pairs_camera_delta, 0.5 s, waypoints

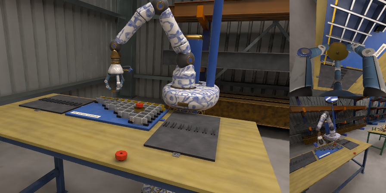R -176 -47 1208, -3 97 23, -60 16 -78, 51, tips 0 -34 146, 27 16 146, -30 17 146. Base. Camera 1207, 3 -97 -23

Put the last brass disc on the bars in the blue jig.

position x=+1 y=+18 z=+22 rotation rx=+0.4 ry=+0.0 rz=+0.0 grip=-15 thumb thumb_x=+0 thumb_y=+9 thumb_z=-3 index index_x=-13 index_y=-6 index_z=-4 middle middle_x=+15 middle_y=-8 middle_z=-5 | base forward=+0 left=+0 turn_left=+0.0
